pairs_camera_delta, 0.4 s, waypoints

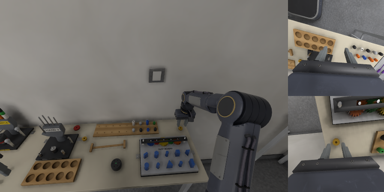R 246 186 767, 0 80 60, -100 4 -5, 36. L -560 298 445, 0 80 60, -97 15 -20, 57. Base. Camera 658, 0 -80 -60

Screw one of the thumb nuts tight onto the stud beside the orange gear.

R: position x=-1 y=+22 z=+15 rotation rx=+0.1 ry=-0.2 rz=-0.3 | L: position x=+0 y=+0 z=+0 | base forward=+0 left=+0 turn_left=+0.0
